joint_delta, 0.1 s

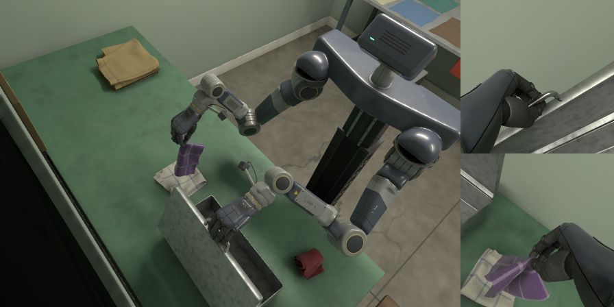R joints 40 40 -14 103 26 -101 -12, 509 -367 1062, 7 0 -100, 100 -1 7, 0, tips 14 47 122, 22 57 126, 4 56 124, -13 52 122, -27 54 110. L joints 6 62 -52 84 2 -76 48, 658 -1 1133, 48 -2 -88, -88 4 -48, 0, tips 14 -48 121, 22 -53 124, 4 -52 123, -13 -50 122, -28 -57 109. Torso joints 637. Base. Camera 935 265 2041, -44 -40 -80, -77 63 10

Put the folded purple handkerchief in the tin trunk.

R500502501500501498501500t504521489i499484494m500494498r500500500l500500500 L489535506445532520495500t504481490i498513494m501503499r500499500l500502500 T499
